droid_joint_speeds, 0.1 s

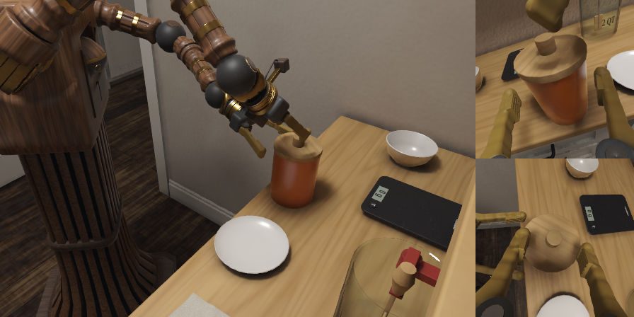R joints 133 -8 -31 100 102 -50 64, 601 -307 212, 64 29 -71, 42 -91 1, 66. L joints 75 -6 81 63 -1 20 86, 588 -247 130, 60 -75 -28, -78 -62 0, 100. Torso joints 500. Camera 372 -971 617, 14 80 -58, 99 -15 2

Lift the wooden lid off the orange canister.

[-0.20, 0.02, 0.11, -0.20, 0.11, 0.12, -0.01, 0.34, -0.02, -0.23, 0.00, -0.44, 0.02, -0.21, -0.01, 0.00, 0.000]
